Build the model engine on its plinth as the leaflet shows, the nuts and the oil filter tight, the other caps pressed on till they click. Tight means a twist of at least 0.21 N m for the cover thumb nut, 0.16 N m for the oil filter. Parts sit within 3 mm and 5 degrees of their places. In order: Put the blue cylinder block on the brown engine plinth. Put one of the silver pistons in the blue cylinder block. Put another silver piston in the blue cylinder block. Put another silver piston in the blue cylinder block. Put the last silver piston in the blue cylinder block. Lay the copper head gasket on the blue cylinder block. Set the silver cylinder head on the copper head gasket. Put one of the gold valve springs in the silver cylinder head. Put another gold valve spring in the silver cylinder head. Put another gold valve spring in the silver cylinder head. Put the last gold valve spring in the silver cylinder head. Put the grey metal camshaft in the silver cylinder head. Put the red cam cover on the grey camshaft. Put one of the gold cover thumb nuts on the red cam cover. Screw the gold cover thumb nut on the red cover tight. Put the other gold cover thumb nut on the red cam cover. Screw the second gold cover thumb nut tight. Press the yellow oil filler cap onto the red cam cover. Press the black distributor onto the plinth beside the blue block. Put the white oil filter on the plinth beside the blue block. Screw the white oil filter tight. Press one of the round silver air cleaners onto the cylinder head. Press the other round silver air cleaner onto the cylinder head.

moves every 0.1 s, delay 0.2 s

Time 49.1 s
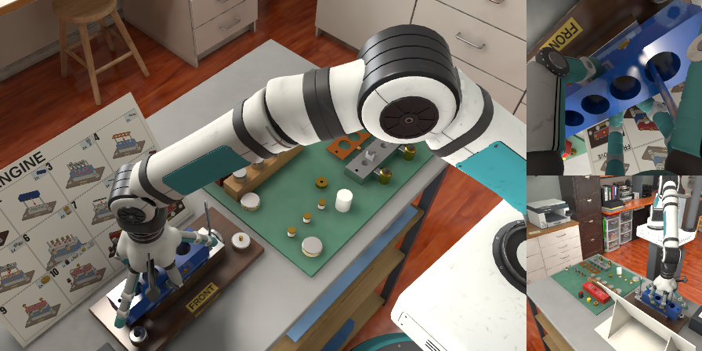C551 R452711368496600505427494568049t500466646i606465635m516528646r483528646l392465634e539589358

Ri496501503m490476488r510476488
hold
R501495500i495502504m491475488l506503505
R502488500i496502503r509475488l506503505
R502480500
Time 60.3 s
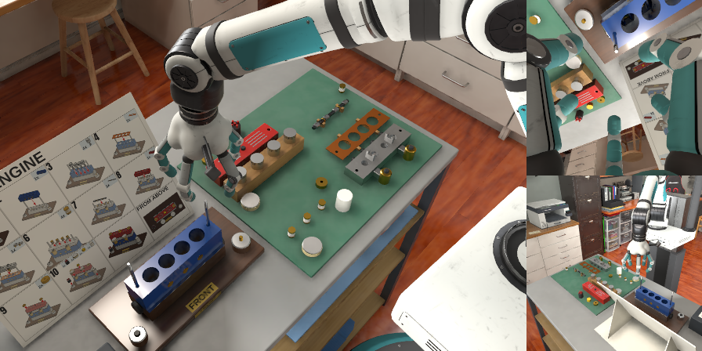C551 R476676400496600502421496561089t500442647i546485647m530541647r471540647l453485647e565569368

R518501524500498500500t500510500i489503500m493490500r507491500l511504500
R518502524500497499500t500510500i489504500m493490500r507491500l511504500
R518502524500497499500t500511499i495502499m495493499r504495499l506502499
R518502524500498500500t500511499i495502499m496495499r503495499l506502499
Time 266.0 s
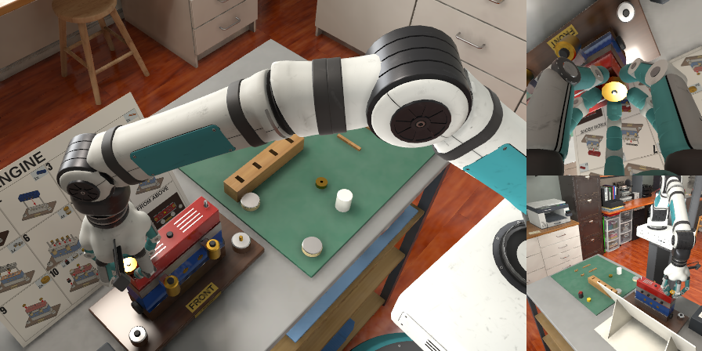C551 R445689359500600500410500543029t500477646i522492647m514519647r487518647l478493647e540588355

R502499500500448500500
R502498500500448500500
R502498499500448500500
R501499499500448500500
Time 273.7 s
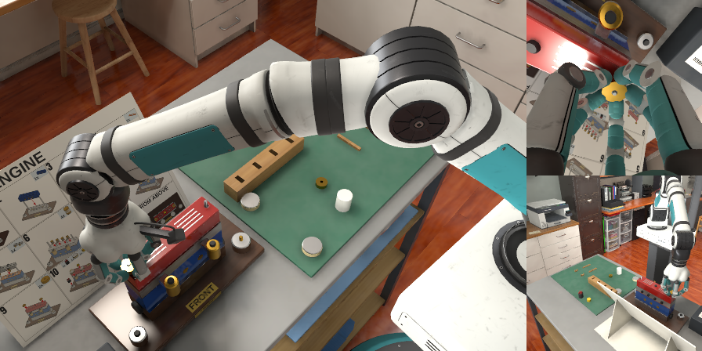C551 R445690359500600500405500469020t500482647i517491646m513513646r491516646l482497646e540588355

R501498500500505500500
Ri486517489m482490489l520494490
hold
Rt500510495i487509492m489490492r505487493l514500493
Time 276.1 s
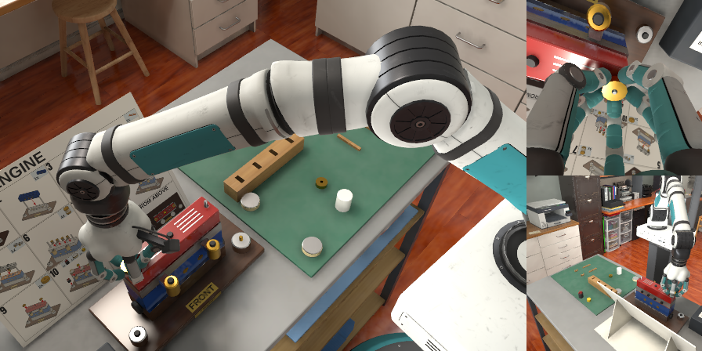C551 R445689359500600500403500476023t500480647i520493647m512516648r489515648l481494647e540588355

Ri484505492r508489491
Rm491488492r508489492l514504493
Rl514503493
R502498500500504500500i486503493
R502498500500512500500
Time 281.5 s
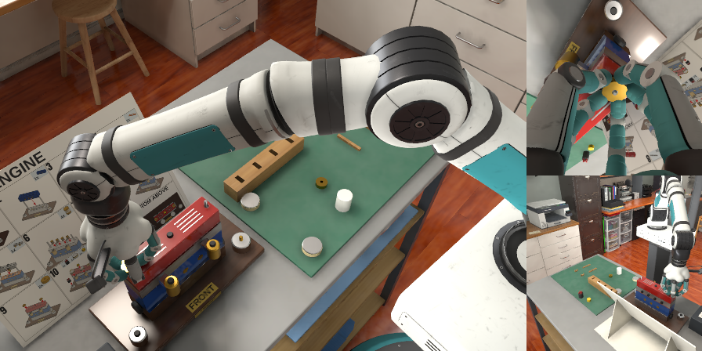C551 R445690359500600500453500588021t500482647i517491646m515511646r494517645l482500646e540588355

R501497500500509500500m476490487r502479490l524491488
Ri483515488r502478489l520501488
Rt501515491i485514489m476490486r502477488l518507489
hold
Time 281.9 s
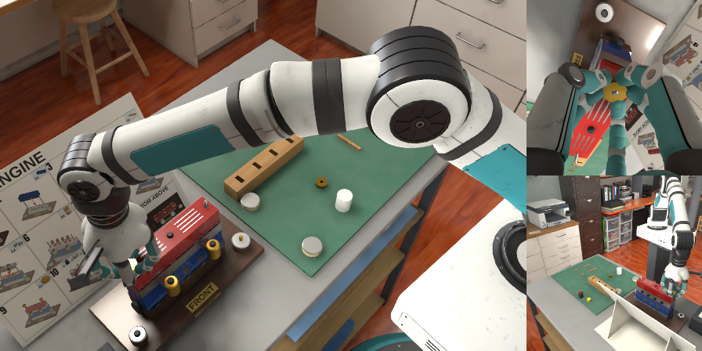C551 R445689359500600500470500595021t500482646i516494646m514512646r493518646l485489646e540588355

Rt500508496i492506495m490493494r504489495l510503495
R502498501t500499500i500499500m500499500r501500500l501499500
Rm501500500r500500499l500499500
Rt500499500i501500500m500501500r499500500
Rl500499499
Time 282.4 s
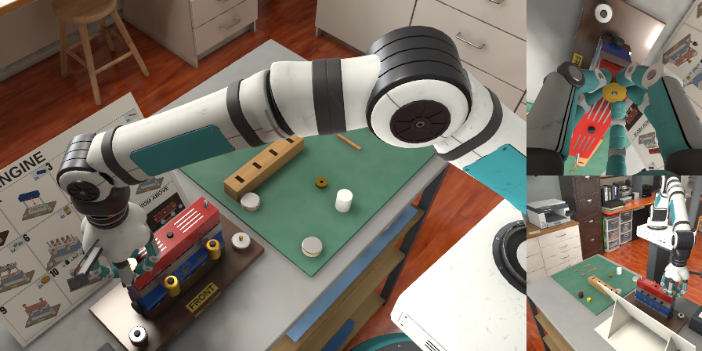C551 R445689359500600500471500596024t500480647i518493646m516512647r493519646l483489647e540588355

Rt500500499i501500499m499502499r499501500l500499499
Rt500496499i504499499m502505499r497503500l496499499
Rt500494499i507499500m501508500r494503500l492501500
Rt500495500i506499501m500507501r494501501l493502501
Rt500498500i503500501m499504500l496503501
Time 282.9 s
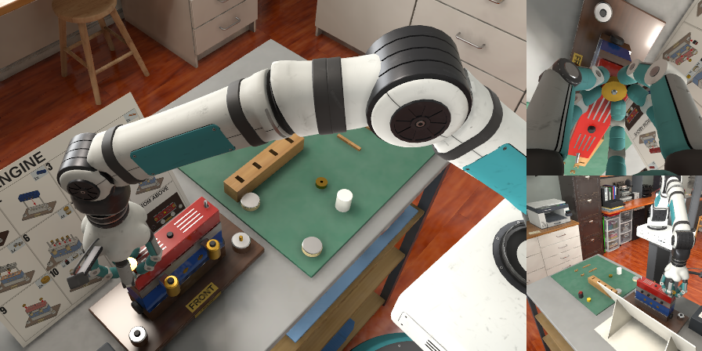C551 R445689359500600500471500596032t500476646i522492646m517517646r490521646l480488646e540588355

Rm499501500r498500500
Rr499500500
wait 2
Rt500503500i497501500m497498500r502497500l503502500
Rt500506500i494502500m495495500r504494500l506503500
Rt500509500i491503500m494492500r506492500l509504500
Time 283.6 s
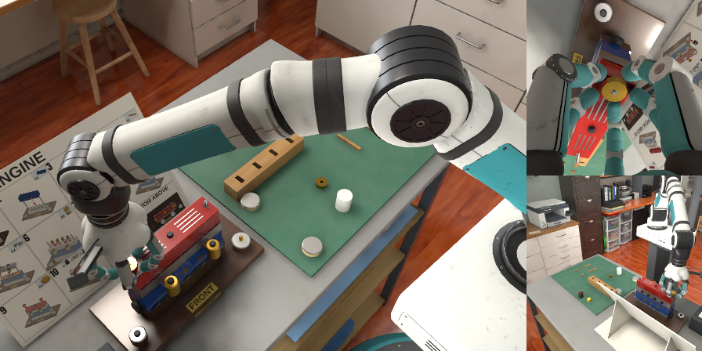C551 R445689359500600500471500596035t500474646i525492647m515520647r486521647l476492647e540588355

Rt500510501i495502500m497496500r503495500l505502500
Rt500499501i495502500m500499500r500499500l505502500
Rt500503497i494502497m496494496r504493496l506502497
Rt500509493i487504492m491487491r509486491l514504492
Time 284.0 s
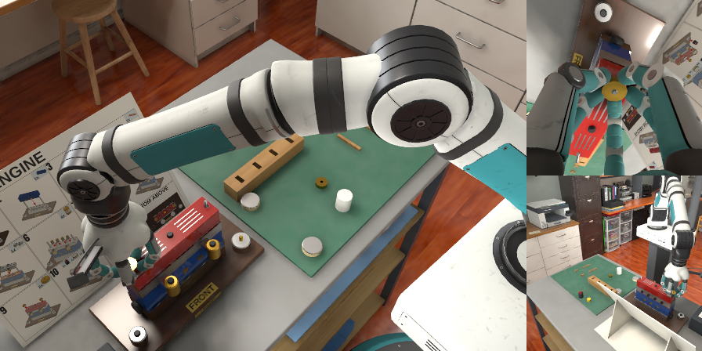C551 R445689359500600500471500596025t500479648i519494648m512517648r488517648l482494648e540588355

Rt500515491i480506487m487481487r513481486l520506486
Ri480507487m487482487r513481486l521507486
Rt500515492r512482487l520507487
R501497500500504500500
R501497500500513500500m488482488
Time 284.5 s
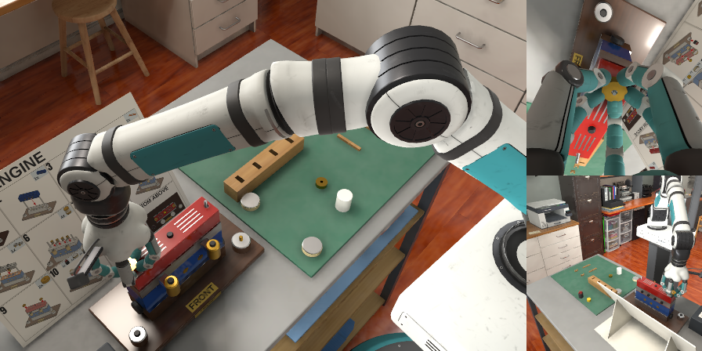C551 R445690359500600500471500596021t500481646i518494646m511515646r490515646l483494646e540588355

R501498500500519500500
R501498500500520501500
R501497500500520501500i482510487m486485488r509480487l521504487
R501497500500520500500i482512488r508479487l521502487
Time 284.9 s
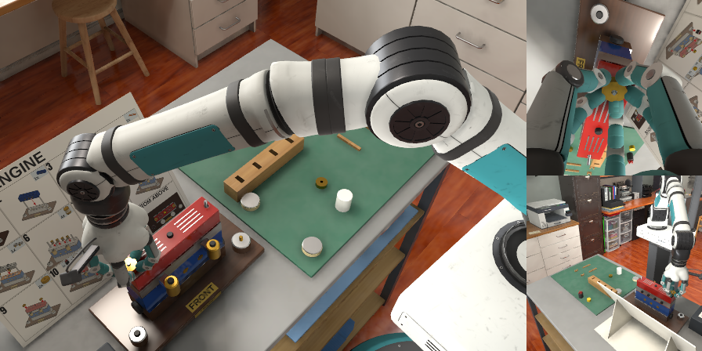C551 R445690359500600500494500600021t500481646i516491646m513513646r492517646l482497646e540588355

R501497500500521500500i483514488m484487488r506478487l522500487
R502497500500521500500m483488489r505477488l523498488
R502497500500521500500i485517489m482489489r503476488l523495488
R501497500500521500500i485519488m480490489r503475487l523493488
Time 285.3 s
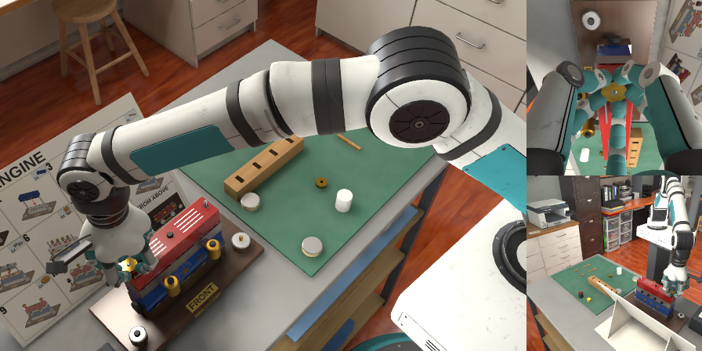C551 R445690359500600500524500597021t500482646i515489646m514511646r494518646l482500646e540588355

R501497500500516501500i486521488m478492489l523491488
R501497500500509501500i486523487m476493488l523488488
Rr505477487l524487488
Rm475493488l524486488
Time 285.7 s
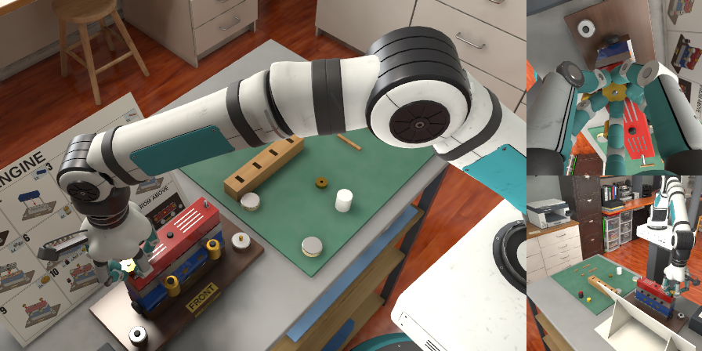C551 R445690359500600500544500590020t500482646i515488646m516510646r492516646l483501646e540588355

R501497501500501500500m474494487r504477487
hold
hold
Rt500507496i492512494m488495494r504489494l514496494
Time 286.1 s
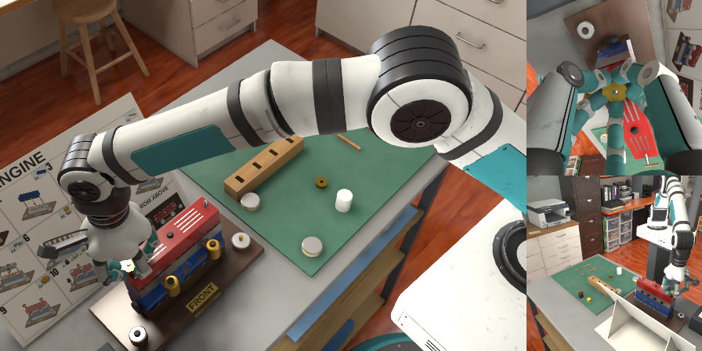C551 R445690359500600500544500590020t500482646i515488646m514512646r490515646l482499646e540588355

Rt500501500i500499500m501499500r501501500l500501500
Rt500499500i501500500
R501498500m501500500r500501500l500499500
Rt500500499i501501499m500501499l500498499
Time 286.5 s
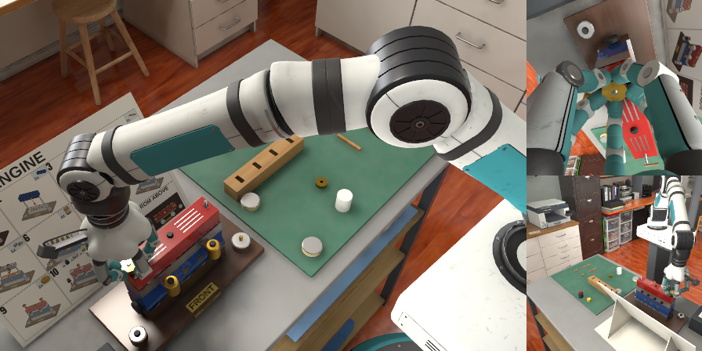C551 R445689359500600500544500590023t500480647i516486646m516512647r490517647l480500647e540588355

Rt500499499r499500499l500498499
Rt500495500i505500500m502504500r497503499l496497499
Rt500494500i508502501m501506501r495505499l494494500
Ri507503501m500507501r496504500l495493500
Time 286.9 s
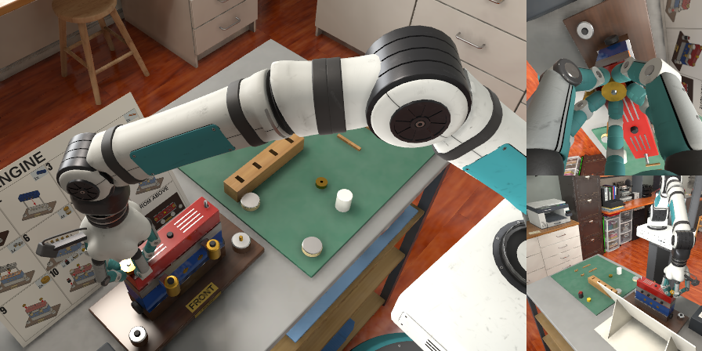C551 R445689359500600500545500589027t500478646i517487645m517513646r489518646l478499646e540588355

Rt500499501i504504501r497502501l498495501
Rm499503500r499500501
hold
Rm499501500l501500500
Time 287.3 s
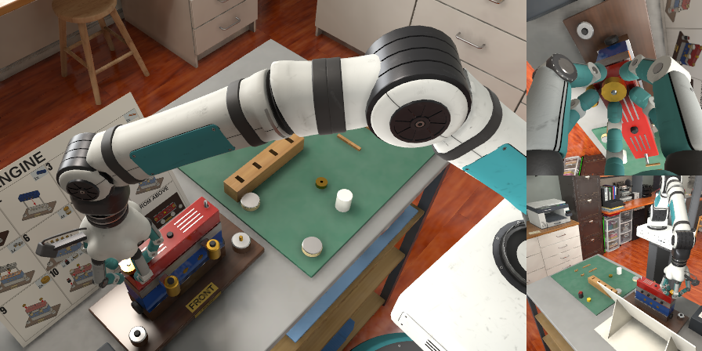C551 R445689359500600500545500589036t500474647i524491647m516521647r485521647l475492647e540588355

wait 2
R502491500i500501500r500499500l501500500
R502483500
R502480500
R501483500
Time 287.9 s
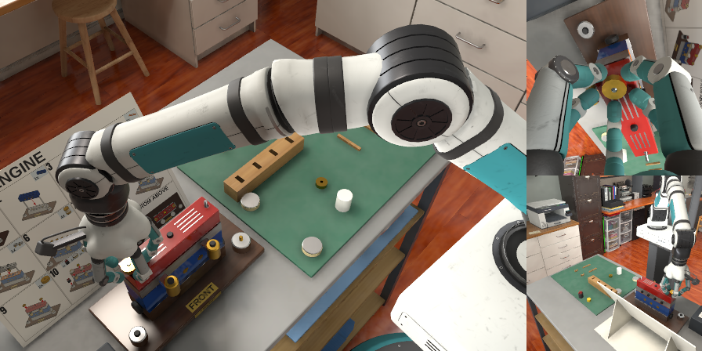C551 R445686359500600500545500589035t500474647i524492647m515521647r485521647l476492647e541587355

R501490500
hold
hold
R508494505500497500500
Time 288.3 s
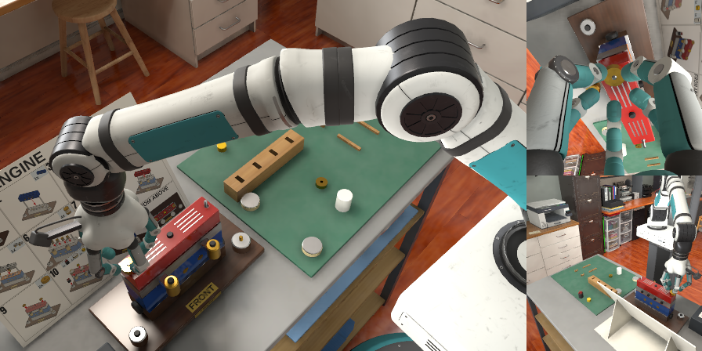C551 R445682359500600500545500589035t500474647i524492647m515521647r485521647l476492647e542585355

R516489512500493500500
R527488522500487501500
R538492530500481500500
R546496537500477500500
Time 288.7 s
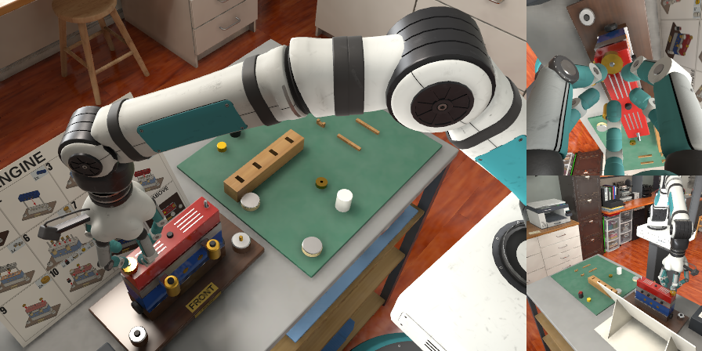C551 R453679366499600500532500595035t500474647i524492647m515521647r485521647l476492647e547580357

R549500540500475500500
R550502542501474500500
R550504542501474499500
R550506541501475499500
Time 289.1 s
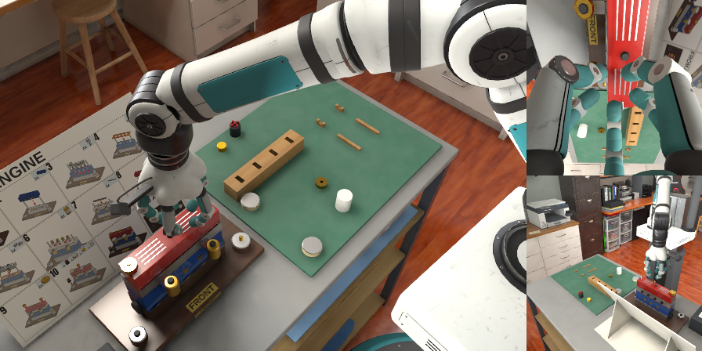C551 R474679383499600500494500600035t500474647i524492647m515521647r485521647l476492647e561570362

R550507541500475499500
R550509541500474499500
R550511541501474500500
R550513540501475500500
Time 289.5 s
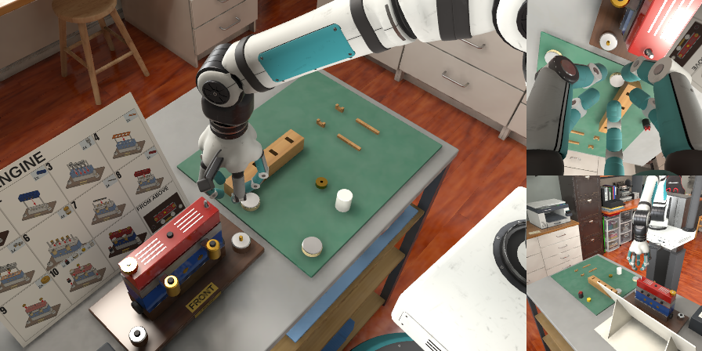C551 R495683401500600500457500590035t500474647i524492647m515521647r485521647l476492647e572565367

R549514540501475499500
R548517540501475499500
R547521539500475500500
R546526537500476500500
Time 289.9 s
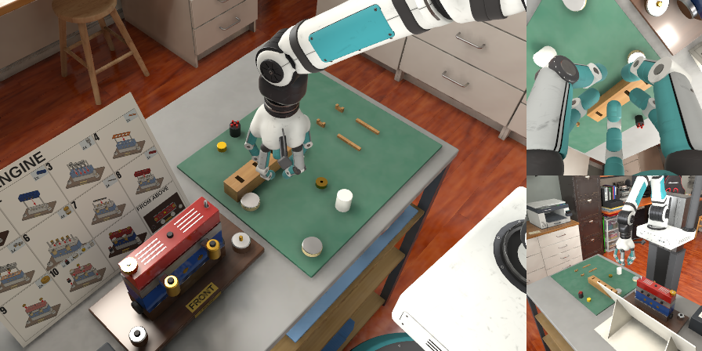C551 R513689417499600500430500572035t500474647i524492647m515521647r485521647l476492647e579563372

R543530535501478499500
R536534529501482499500
R527536523501487500500
R516531513501492500500
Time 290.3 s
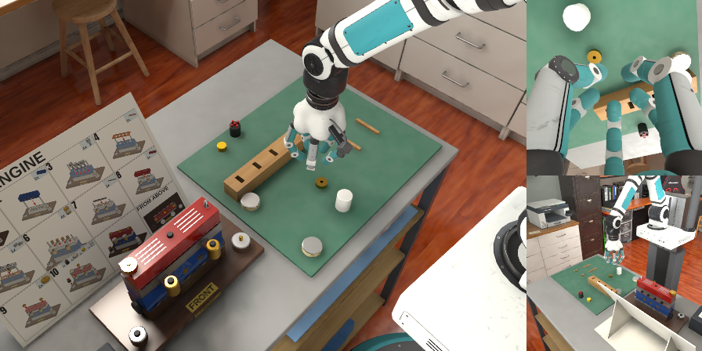C551 R532704433500600499410500544035t500474647i524492647m515521647r485521647l476492647e580566381

R508522505501496500500
R503511501501498500500
hold
hold
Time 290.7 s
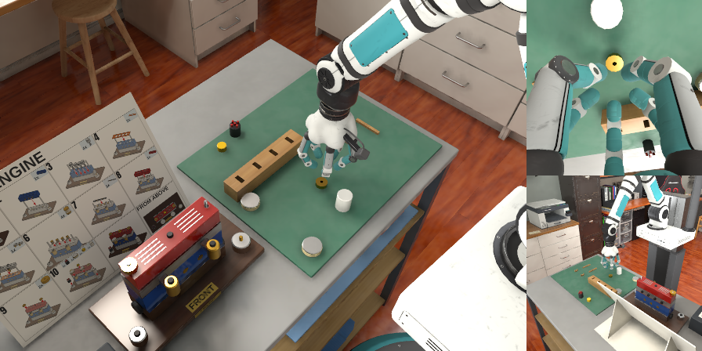C551 R535712435500600500408500539035t500474647i524492647m515521647r485521647l476492647e577569388

hold
hold
R500509500
R500518500
R500525500
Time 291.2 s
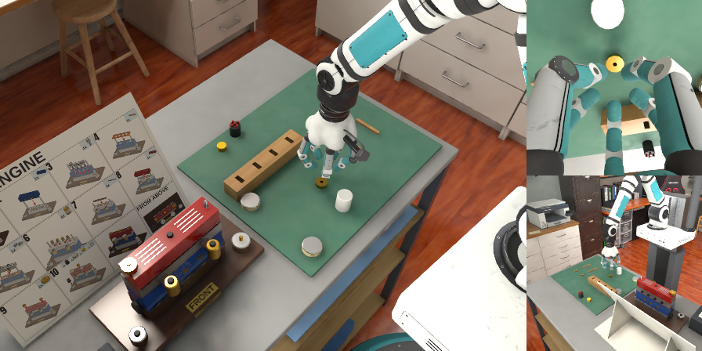C551 R535714435500600500408499539035t500474647i524492647m515521647r485521647l476492647e576570388

R501527500
R501524500
R501519500500500500500
R501514500
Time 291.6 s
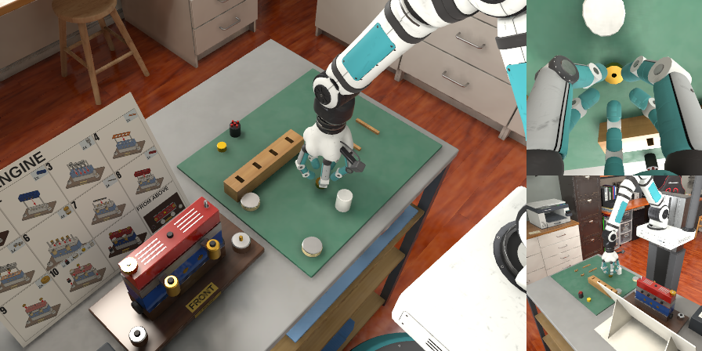C551 R534724435500600500408500539035t500474647i524492647m515521647r485521647l476492647e571576394

R501510500
R501505500
hold
hold
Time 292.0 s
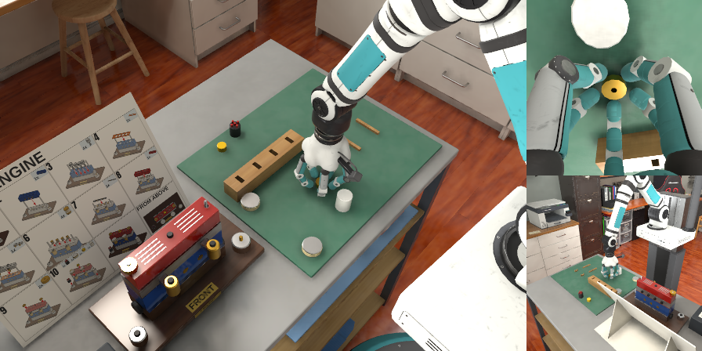C551 R534730435500600500408500538035t500474647i524492647m515521647r485520647l476492647e568579397

Rt500504500i497501500m498497500r502497500l503501500
Rt500508500i493502500m496494500r504494500l507502500
Rt500510500i491503500m494492500r506492500l510503500
R502500499t500506500i492502500m494491500r504496500
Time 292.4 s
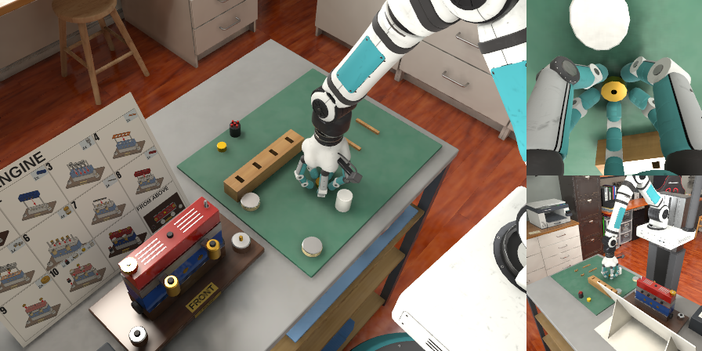C551 R534730435500600500408500538026t500480647i520493647m513518647r487517647l480493647e568579397

Rt500500499i499500499m500500499r500500499
Rt500507496i492503495m495493495r506492495l507502495
Rt500513493i485505491m491487490r511485490l515505490
Rt500517491i479507487m487482487r514481487l520506487
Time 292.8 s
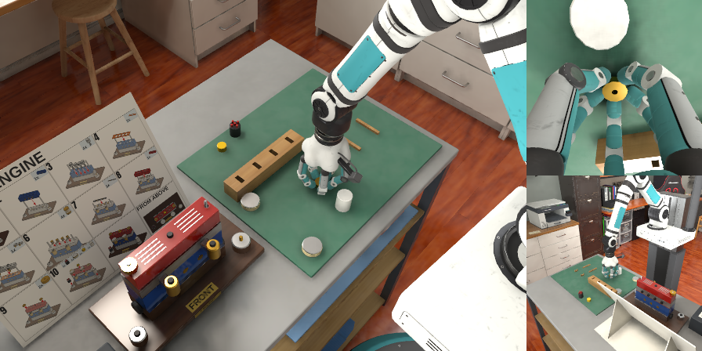C551 R534730435500600500408500539023t500481647i518494647m512516647r488516647l483495647e569579397

Ri480507488l519506489
Rr513482488
hold
hold
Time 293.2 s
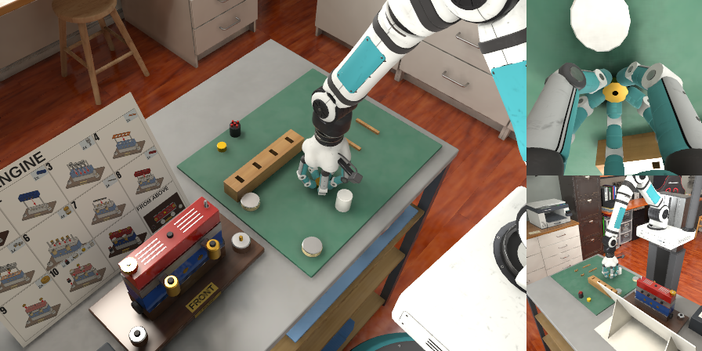C551 R534730435500600500408500538022t500482647i518494646m511516647r489516647l484495646e569579397

R501490500
R500478499500498500500
R496465496500493500500
R491456492500486500500
R483453487500477500500
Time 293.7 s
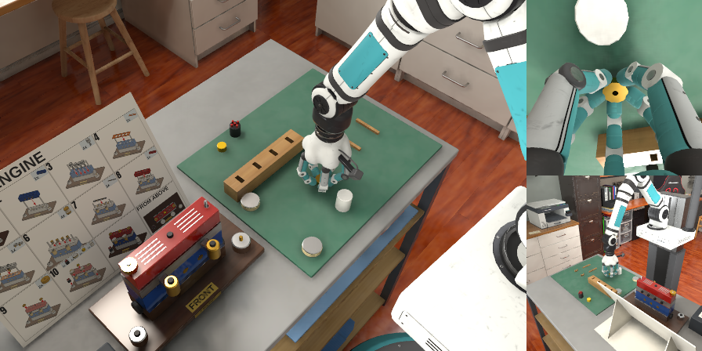C551 R534722435500600500406500534022t500482647i518494646m511516647r489516647l484495646e572574392

R478454483500469500500
R475461482500464500500
R475468481499463500500
R475473481499464499500t500515492i481508488l519504488
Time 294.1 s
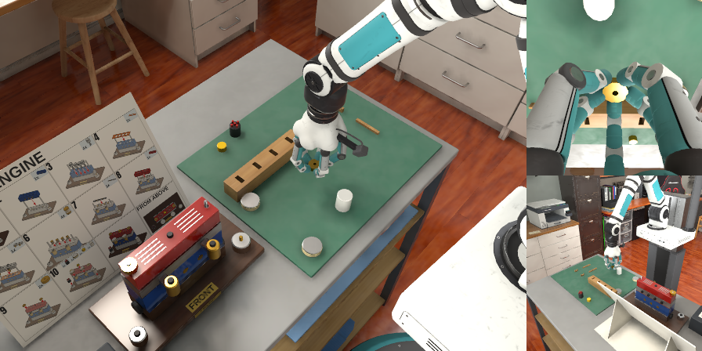C551 R526704429500600501400500499022t500482647i518494646m511516647r489516647l484495646e577566380

R475476481500464500500
R476479481500464500500
R476481481499464500500
R475484482499464500500
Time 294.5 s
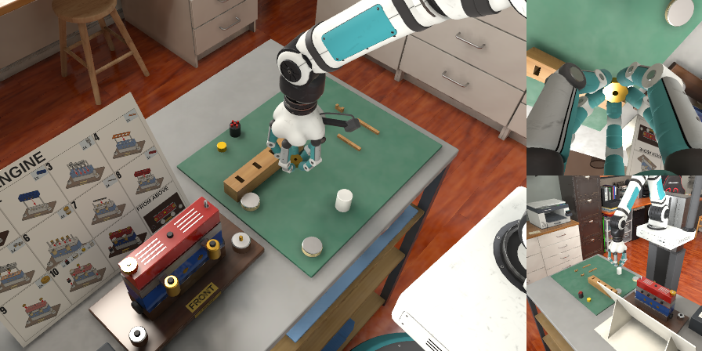C551 R513692420501600501419501441022t500482647i518494646m511516647r489516647l484495646e577564374

R476486482499464500500
R476486481500464501500
R476487481500464501500
R476489481500464500500i481508488m488482488r513482487l518505489
